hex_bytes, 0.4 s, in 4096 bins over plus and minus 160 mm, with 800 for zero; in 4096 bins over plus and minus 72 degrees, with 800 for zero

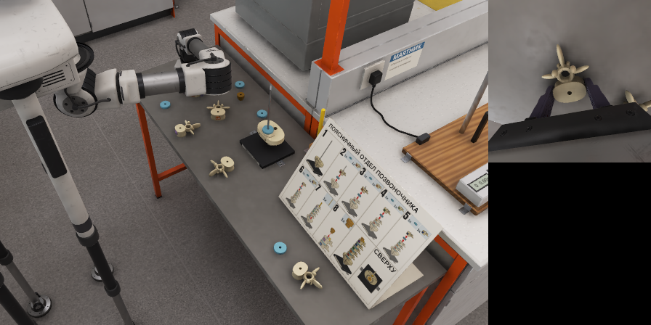R -181 1156 1370, 0 100 0, 98 0 -20, 57. Base. Camera 1171, 0 75 66, 100 -1 0

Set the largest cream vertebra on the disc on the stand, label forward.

7FB8087A38008008178A6800800800
